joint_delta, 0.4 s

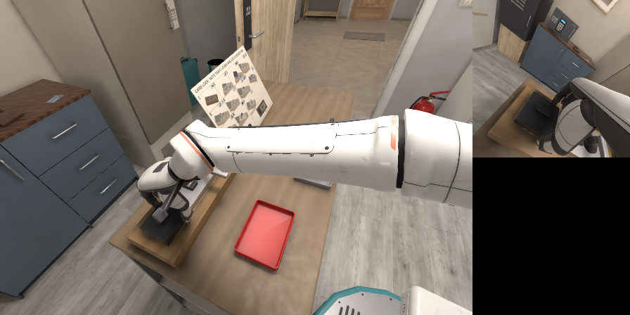R joints -5 27 81 -9 39 -12, 792 84 76, 1 0 -100, 100 10 1, 53, tips 22 16 177, 22 120 178, 9 61 101, -14 57 90, -30 56 81. Torso joints 384. Base. Camera 444 241 581, 41 -58 -70, -85 -53 -7

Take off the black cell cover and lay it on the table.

R500498489496516495484t504553487i505447488m500500493r500501494l500502495 B500500500
